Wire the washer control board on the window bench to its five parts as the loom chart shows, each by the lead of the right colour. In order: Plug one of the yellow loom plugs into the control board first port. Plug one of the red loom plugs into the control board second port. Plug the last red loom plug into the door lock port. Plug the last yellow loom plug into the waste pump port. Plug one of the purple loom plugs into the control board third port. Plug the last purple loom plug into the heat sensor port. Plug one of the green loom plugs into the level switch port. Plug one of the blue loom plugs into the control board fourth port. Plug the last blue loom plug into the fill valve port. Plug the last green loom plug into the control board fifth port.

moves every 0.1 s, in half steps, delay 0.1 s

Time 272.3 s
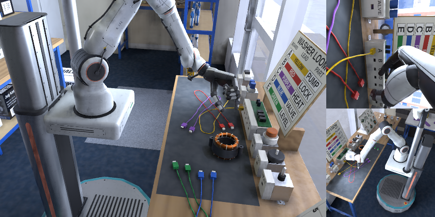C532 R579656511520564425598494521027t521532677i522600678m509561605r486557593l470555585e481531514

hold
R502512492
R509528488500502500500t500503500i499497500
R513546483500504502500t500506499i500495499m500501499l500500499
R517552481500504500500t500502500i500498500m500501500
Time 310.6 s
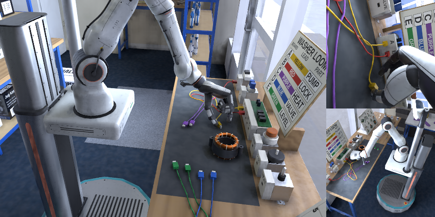C532 R572669504521582446595495529027t521533676i522600678m509561605r486557594l470556584e480526504

R512496505
R510496503
R508496500
R506496500
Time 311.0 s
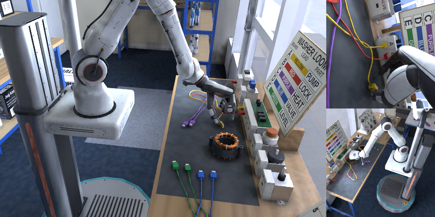C532 R575669505521582446595494529027t521533676i522600678m509561605r486557594l470556584e481527504

R502496500
R494494498
R484492495
R480492493
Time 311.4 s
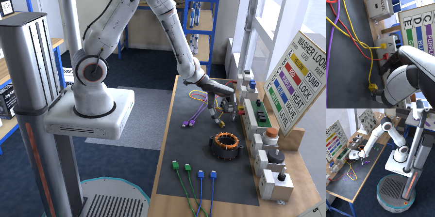C532 R574668505521582447595494529027t521533676i522600678m509561605r486557594l470556584e480526504

R480496493
R484500493
hold
R498498498
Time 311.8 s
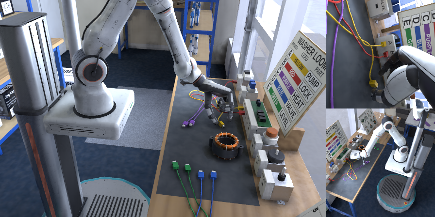C532 R572668504522582447595494529027t521533676i522600678m509561605r486557594l470556584e479525503

hold
hold
R492504496500498500500
R484512491500492500500
R479516489
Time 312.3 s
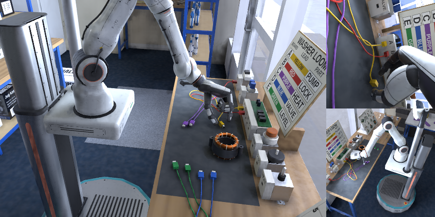C532 R570669503523582447595494532027t521533676i522600678m509561605r486557594l470556584e479525503

R480510491
R482506493
R486500493
R488496495500500502500
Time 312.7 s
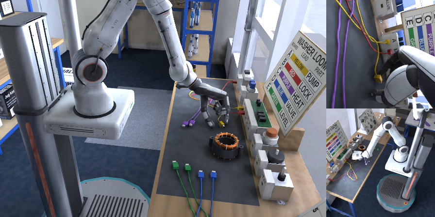C532 R567671502523582447594494533027t521533676i522600678m509561605r486557594l470556584e479525503

R488492495
R490492495
R490492495
R488492493
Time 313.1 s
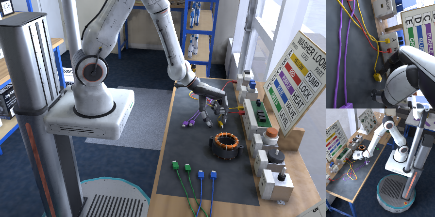C532 R565670501523582447594495533027t521533676i522600678m509561605r486557594l470556584e477524502

R486492493
R486494493
R486494495
R486494495
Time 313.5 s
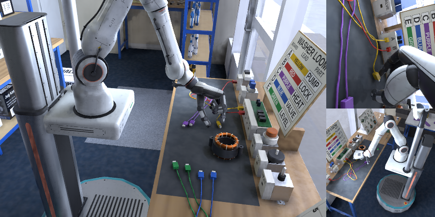C532 R562669500523582447594495533027t521533676i522600678m509561605r486557594l470556584e475522501

R488494495
R496494498
R508494502
R518496505
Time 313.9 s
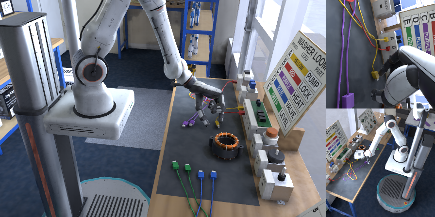C532 R562668500523582447594495533027t521533676i522600678m509561605r486557594l470556584e474522501

R524500505
R518500505
hold
hold
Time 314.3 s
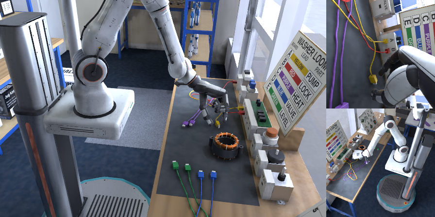C532 R566668502522582447594495533027t521533676i522600678m509561605r486557594l470556584e476523501

R498498498
hold
R498494500500506498500t501505500i500494500
R496488504502516498500t500511500i500488500
R494484508502522500500t501503500i500496499
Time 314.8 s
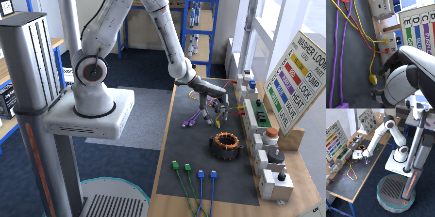C532 R565667502521582447595494530023t521536676i522597678m509561605r486557594l470556584e475523502

R491488510500524500500t501510498i501490497m500500497r500501497l500500497
R488494505498518500500t500501500i500497500m500500501r499500500l500499500
R486498499498508500500t500502501i499500501m500500501r500500501l500500501
R486500497t499500501i499501501
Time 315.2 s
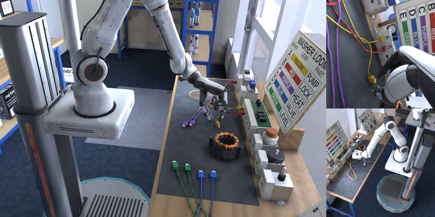C532 R563665503514582445599494515011t522543676i522589677m509561604r486557593l470555584e474523505

R490504497t500503499i500496499
R494506498t501512497i502487497m500500496r500501496l501501497
R496506498t500503500i500498500m499500500r500500499l501500500
R498504498t500507499i501495499m499500497r500500497l500500498
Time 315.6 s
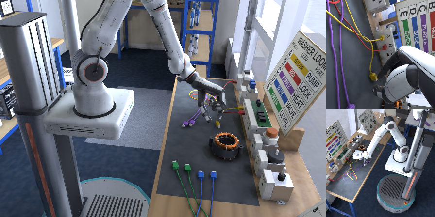C532 R562666503514582444599494515001t522549675i523582676m509562603r486558592l470556583e475523505

R500504498t499494502i499507502m499500503r500499502l500499502
Rm500500502
Ri499508502
Ri499507501
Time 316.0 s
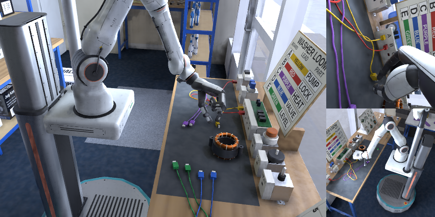C532 R562667503514582444599494515007t521545677i523585677m508562605r486557593l470555585e475524506

Ri499507502m499500500
hold
hold
Rm499500500
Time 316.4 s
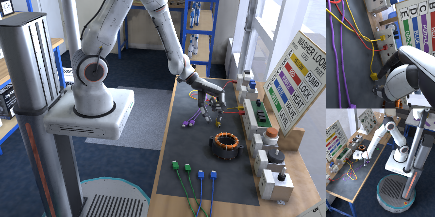C532 R562667503514582444599494515010t521544677i522590679m508562606r486557594l470555585e475524506

Ri500502500
Rm498500500
Ri500501500
Ri501500500m498499499
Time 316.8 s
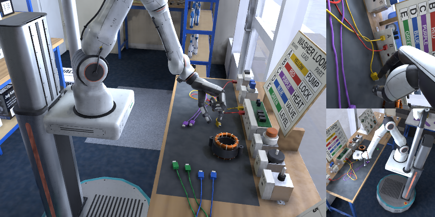C532 R562667503514582444599494516011t521544677i523591679m507563607r486557594l470555585e475524506

Rm498499499
R500504498i501500499m498499499
R504506498502502504500m497499499
R510506499i501503500
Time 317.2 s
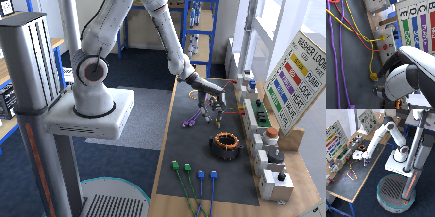C532 R562667503514582444599494515009t521544677i525586677m505562606r486557594l470555585e475524506

R510506499m497499499
R510508501i500507502m497499499
R510510501m497499499
R508510500i499505501m496499499
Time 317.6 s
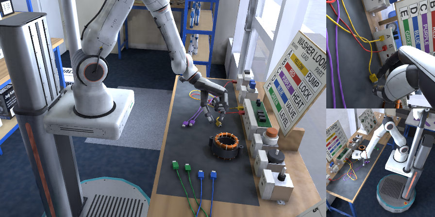C532 R565667503513582444599494514010t521544677i526588678m503563607r486557594l470555585e477525506

R508508500
R508508500500500500500i497504501
R506508500i496504500
R506506500i500503500
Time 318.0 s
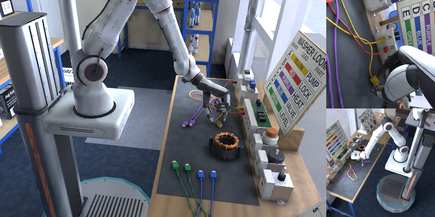C532 R568669504512582444599495514009t521544677i527587678m502562607r486557594l470555585e480527507

R506502498i503502500
R506502498
R506502500i502503501
hold
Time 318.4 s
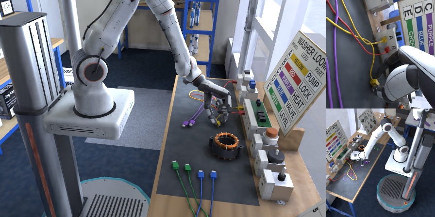C532 R569670504512582444599495514009t521544677i531588678m501562607r486557594l470555585e481528507

Ri500501500m499500499
Ri499501500
Ri498501500r499500500
Ri499501500
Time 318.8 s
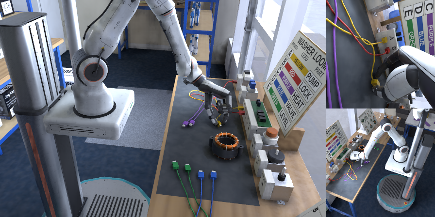C532 R570670504512582444599495514009t521544677i531588678m501562607r486557594l470555585e481528507

Rt500495500i499505500
R498490498t500490500i499511500
R498482498t500496500i500505500
R494474498t500494500i499506500
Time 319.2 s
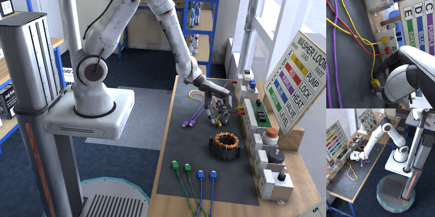C532 R570669504512582444599495514019t521538677i531595678m501562606r485557594l469555585e480527507

R490468499t500491500i499508500
R486464501t500488500i498511500
R482466501i499508500
R478472499
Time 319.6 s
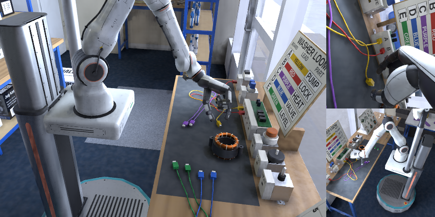C532 R567663504513582444599495515034t521528677i531606678m501562606r485557594l469555585e474523504

R482480499
R490488499i499500500
hold
R498500498
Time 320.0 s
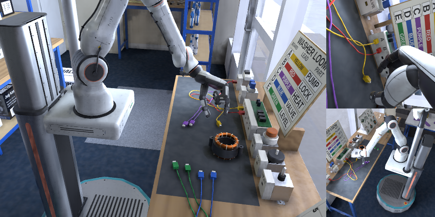C532 R564659505513582444599495515038t521525677i530608678m501562606r485557594l469555585e471521503

Rr499500500
Ri502500500m499500500
Rt500495501i501505501m499500504r499500502
Rt500482502i504518502m500505527r500496518l502497508
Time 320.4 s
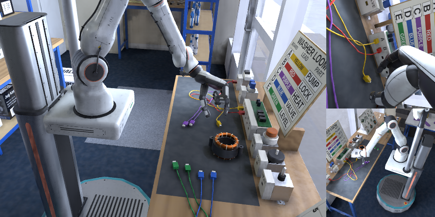C532 R564659505512582444599495514040t521524677i532609679m501561607r484557594l469555585e471521503

Rt500471501i505528501m499535559r498520559l501502539
Rt501471499i505527499m501574564r497563575l496538565
Rt500477496i500518497m495580541r497584555l489586551
Ri498511497m494552511r499564518l490584519
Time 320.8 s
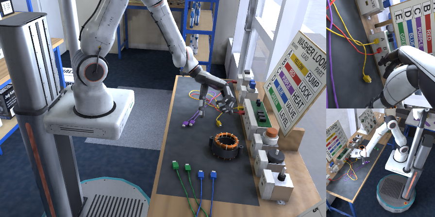C532 R565659505512582444599495514124t521490677i537643679m502628678r481613674l465595653e471521503

Rt500494498i497506498m499521500l496550494
Ri497502499r500516497l500517493
Ri497501500m502503500l500506497
Rm502501500
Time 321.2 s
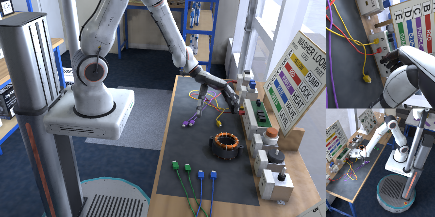C532 R564659505512582444599495514136t521485675i533649677m501649678r481648673l461646646e471521503

Ri498500500m502500500
Ri497499500m502485500r501496501
Ri494500500m502446487r500468498l501483507
Ri492500499m503421454r502420472l506440504
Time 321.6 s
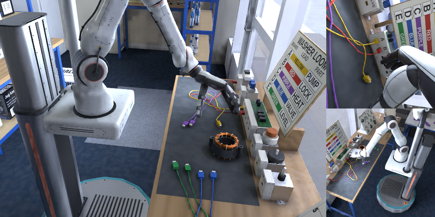C532 R564659505512582444599495514131t521485675i529649677m504626676r482638674l461642649e471521503

Ri493500499m504436433r503418436l510414470
Ri496500500m502471446r504450428l507433435
Rr502488452l504474441
Rm501499492l500499468
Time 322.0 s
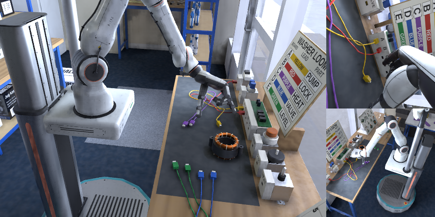C532 R564659505512582444599495514100t522484675i522649676m508562608r485557598l470553596e471521503

R498498498l501501493
Rl501500497
Rl501501498
Rl501501498
Rl500501498
hold
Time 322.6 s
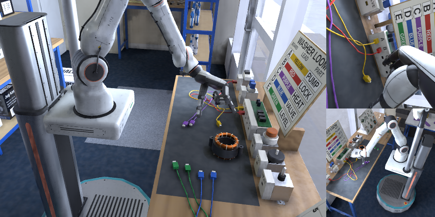C532 R564659505512582444599495514099t521485675i522649676m509562605r486557594l470555585e471521503

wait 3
R498500498500494500500t500507502i499498501
R498500498500490500500t500513502i499493502
R496500496500492500500t500517501i500489502
R498500498t500512500i500489501
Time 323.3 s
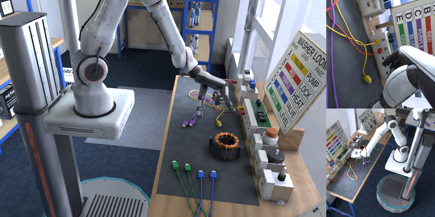C532 R565659505515582445598495519086t522494677i521641678m509562605r486557594l470555585e470521503

R498502498t500510500i500493499
Rt500511500
Rt500513500i500495499
R498500498t500511500i500490500
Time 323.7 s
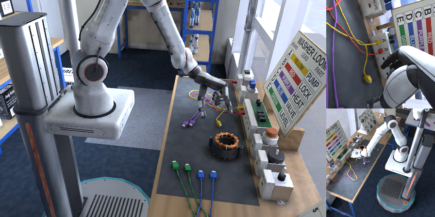C532 R564660505515582445598495520065t522510677i521631678m509562605r486557594l470555585e471521503

R498502498t500510500i500489500
Rt500509500i500490500
R498500498t500508500i500490500
R498500498t500508500i500489500
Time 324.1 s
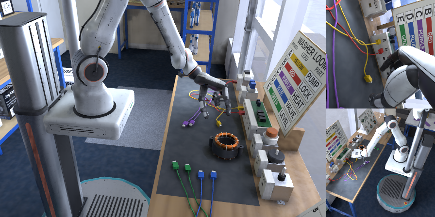C532 R564660504515582445598495520046t522523677i522618678m509562605r486557594l470555585e471521503

R498502496t500508500i500488500
Rt500509500i500488500
R498502498t500509500i500487500
Rt500510500i500487500
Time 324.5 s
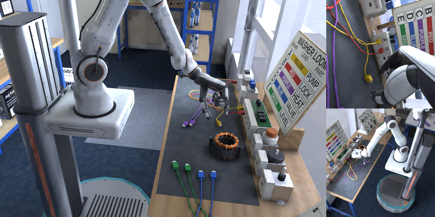C532 R564661504515582445598495519025t521534677i522601679m509561605r486557594l470555585e472521503

R498500498t500511500i500486500
R496500498t500511500i501488500
R496502498t500504500
R498502498t500504500
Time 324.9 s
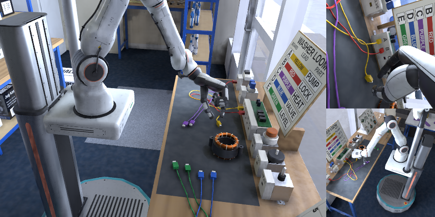C532 R564662504515582445598495520007t522546677i522586679m509562605r486557594l470555585e472521503

Rt500504498i500494498r500500499l501500499
R498500496t500503500i500499500r501500500l501500500
Ri499501500r500500501
R498502498r500500501
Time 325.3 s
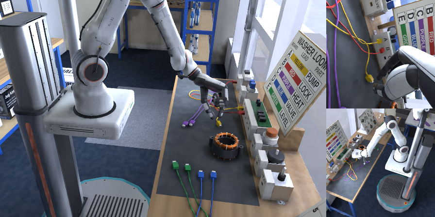C532 R564662504515582445598495520001t522549676i523583678m509562605r486557593l470555585e472522503

R498502498
R498502498
hold
R498500498
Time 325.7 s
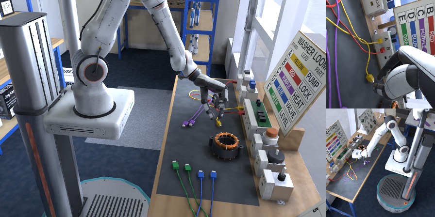C532 R564663504515582445598495520002t522549677i522584678m509562605r486557594l470555585e473522503

R498500498
R498502498
hold
R498500498
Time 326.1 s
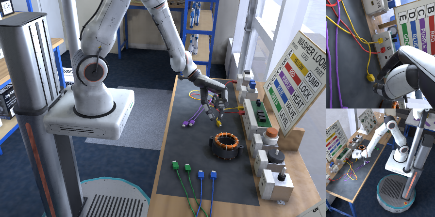C532 R564663504515582445598495520002t522549677i522584678m509562605r486557594l470555585e473522504

R498500498
R498502496
hold
R498500498
R498500498
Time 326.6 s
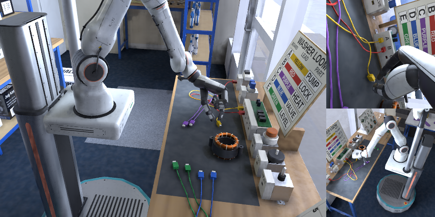C532 R564664503515582445598495520002t522549677i522584678m509562605r486557594l470555585e473522504

R498502498
hold
R498500498
R498500498
R498502498
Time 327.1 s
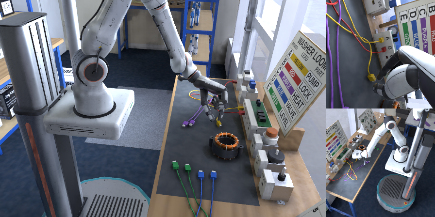C532 R564665503515582445598495520002t522549677i522584678m509562605r486557594l470555585e474523504

hold
hold
hold
R496502498500500498500
R494508498
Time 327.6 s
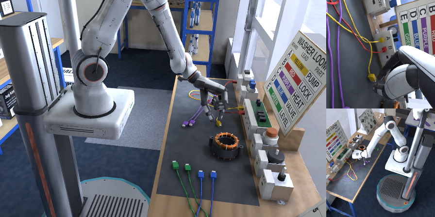C532 R564665503515582445598495520002t522549677i522584678m509562605r486557594l470555585e474523504

R496510498
R498506498
R502500500
R506500500
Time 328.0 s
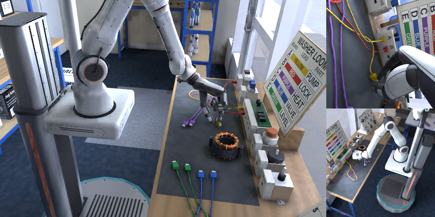C532 R564667503516582445598494520002t522549677i522584678m509562605r486557594l470555585e476524505

R510500501i500501500
R510500499
R508500498
R508502500
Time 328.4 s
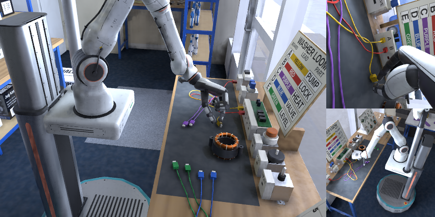C532 R566667504516582445598494520002t522549677i522584678m509562605r486557594l470555585e477524505

R508502500
R508500500
hold
R500498498
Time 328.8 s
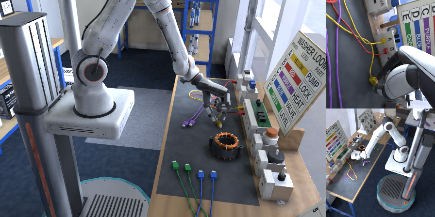C532 R568668504516582445598495520002t522549677i522584678m509562605r486557594l470555585e478525505

hold
hold
R500492500500498500500t500495500i499505500
R502486500500496500500t500489500i499511500
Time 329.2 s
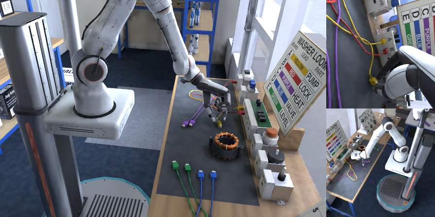C532 R568667504516582445598495521006t522547677i522586678m509562605r486557594l470555585e478525505

R508486500t500485499i499515500
R512490501
R518494503t500494500
R520498503
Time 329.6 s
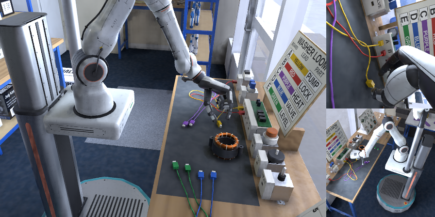C532 R571665505516582445598495521025t521534676i522599678m509562605r486557594l470555585e478525505

R520500503
R516498503
R510498503
R506500500
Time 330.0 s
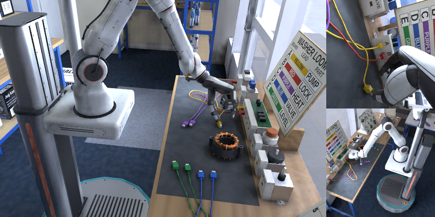C532 R575665506516582445598495521026t521533677i522599678m509562605r486557594l470555585e480526505

R500502498
R498502498
R498502498
R498504498
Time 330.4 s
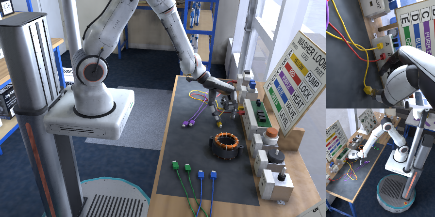C532 R575666506516582445598495521026t521533677i522599678m509562605r486557594l470555585e480527505

R498504498
R498504500
hold
hold
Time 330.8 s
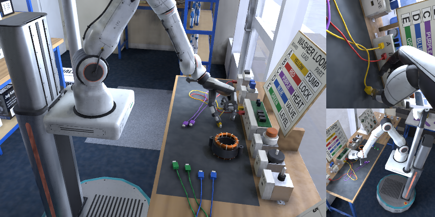C532 R575667506516582445598495521026t520533677i522599678m509562605r486557594l470555585e481527506

R498500498
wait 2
R496502496
R492504496502500500500t502499500
R490504495
R488504495
R488504495
